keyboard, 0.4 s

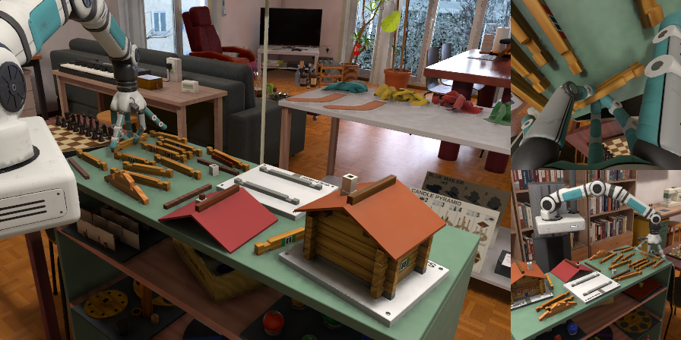R -372 446 1286, 0 100 0, -88 0 48, 14, tips 0 -15 147, 112 -36 130, 9 12 147, -9 12 147, -111 -36 130. Base. Camera 470, 1 39 92, 100 -3 0

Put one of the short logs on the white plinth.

> d1 r11 x14 thumb 0 15 -11 index -7 3 7 middle -7 -10 -9 ring 8 -11 -9 little 7 3 6
